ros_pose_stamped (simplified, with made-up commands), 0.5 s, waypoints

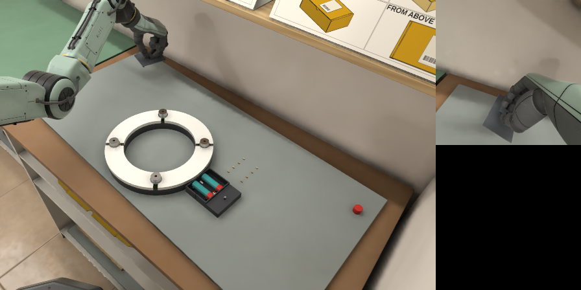R 801 316 866, 2 10 -99, 97 -24 -1, 8, tips 19 39 148, 31 66 149, 8 66 149, -14 51 67. Base. Camera 168 -549 1510, 53 45 -72, 68 -73 5
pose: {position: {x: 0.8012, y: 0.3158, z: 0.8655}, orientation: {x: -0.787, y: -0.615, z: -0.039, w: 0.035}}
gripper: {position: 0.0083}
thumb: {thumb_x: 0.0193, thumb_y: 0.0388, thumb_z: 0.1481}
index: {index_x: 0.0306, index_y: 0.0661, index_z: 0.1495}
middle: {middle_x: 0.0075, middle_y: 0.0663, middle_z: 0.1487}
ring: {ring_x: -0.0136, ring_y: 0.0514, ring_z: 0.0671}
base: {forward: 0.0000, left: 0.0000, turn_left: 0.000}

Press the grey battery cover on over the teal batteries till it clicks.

pose: {position: {x: 0.8013, y: 0.3159, z: 0.8643}, orientation: {x: -0.787, y: -0.615, z: -0.039, w: 0.035}}
gripper: {position: 0.0000}
thumb: {thumb_x: 0.0222, thumb_y: 0.0625, thumb_z: 0.1395}
index: {index_x: 0.0285, index_y: 0.0553, index_z: 0.1450}
middle: {middle_x: 0.0069, middle_y: 0.0557, middle_z: 0.1436}
ring: {ring_x: -0.0135, ring_y: 0.0505, ring_z: 0.0676}
